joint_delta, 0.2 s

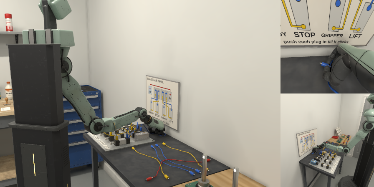R joints 39 23 77 0 -54 43, 655 -416 -8, 46 15 -87, 31 -95 0, 0, tips 23 41 127, 25 68 129, 8 52 85, -14 48 75. Torso joints 668. Base. Camera -1187 -767 651, 95 24 -19, 25 -97 0

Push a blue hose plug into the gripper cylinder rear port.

R500501533501468499501t501512495i502490495m500500497r500500498 B500500500
